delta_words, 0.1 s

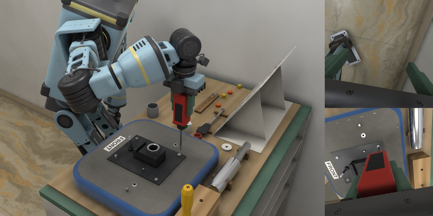R 59 549 853, -1 100 0, 83 1 -56, 42. L -300 1308 1658, -4 100 9, 56 -6 83, 110. Base. Camera 1648, 0 54 84, 100 0 0

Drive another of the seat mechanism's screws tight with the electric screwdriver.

R up 1 tipaway 0 close 10 L right 0 B497501500
